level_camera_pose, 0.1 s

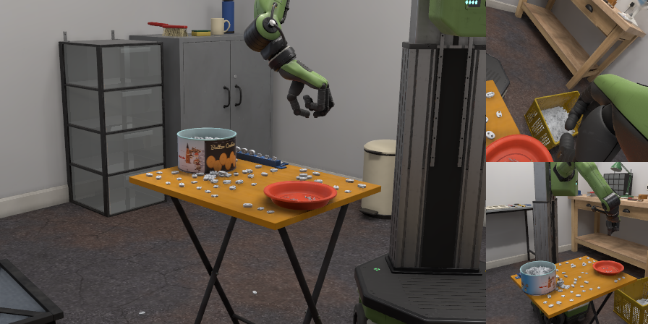R 156 247 1401, 4 100 0, 97 -4 -23, 0, tips 18 36 107, 19 57 108, 7 44 74, -10 40 66. Base. Camera 444, 0 24 97, 100 -1 0
R539562600504600500597496477000t500500500i500500500m500500500r500500500 B500500500

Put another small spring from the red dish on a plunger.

R539567600
